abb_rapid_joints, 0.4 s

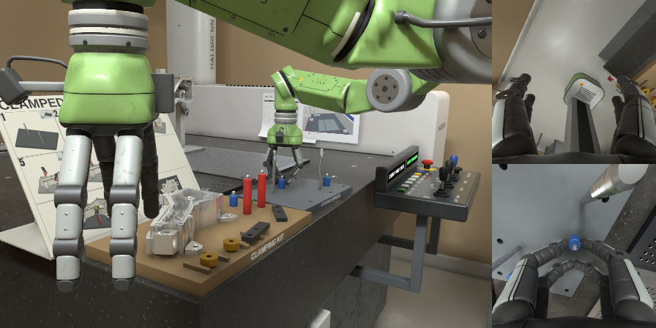R joints 23 21 18 59 139 120 105, 541 -394 890, 0 0 -100, 98 19 0, 13, tips 18 -13 146, 18 16 146, -18 5 143, -18 -6 143. L joints 31 -27 87 50 124 143 -147, 414 396 1025, 0 0 -100, 49 -87 0, 126, tips 18 74 147, 18 -74 147, -18 -74 147, -18 74 147. Torso joints 819. Base. Camera 174 664 1157, 40 -89 -20, -91 -42 2
T_ROB_R: MoveAbsJ [23.3,20.8,18.0,58.6,139.2,120.3,104.8], vmax, fine, tool0;
T_ROB_R: g_MoveTo 13.0;
T_ROB_R: Set_thumb [18.4,-13.2,146.3];
T_ROB_R: Set_index [18.4,15.8,146.4];
T_ROB_R: Set_middle [-18.4,4.9,143.0];
T_ROB_R: Set_ring [-18.4,-6.2,143.0];
T_ROB_L: MoveAbsJ [30.9,-26.8,87.1,50.4,123.8,143.0,-147.5], vmax, fine, tool0;
T_ROB_L: g_MoveTo 126.1;
T_ROB_L: Set_thumb [18.4,74.0,146.6];
T_ROB_L: Set_index [18.4,-74.1,146.5];
T_ROB_L: Set_middle [-18.4,-74.1,146.5];
T_ROB_L: Set_ring [-18.4,74.1,146.5];
Set_torso [819.3];
Set_base [0.0,0.0,0.0];

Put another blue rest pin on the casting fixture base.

T_ROB_R: MoveAbsJ [23.3,20.8,17.9,58.5,139.2,120.2,104.9], vmax, fine, tool0;
T_ROB_R: g_MoveTo 18.6;
T_ROB_R: Set_thumb [18.4,-15.7,146.5];
T_ROB_R: Set_index [18.4,18.9,146.8];
T_ROB_R: Set_middle [-18.4,8.3,143.2];
T_ROB_R: Set_ring [-18.4,-9.7,143.3];
Set_base [0.0,0.1,0.0];
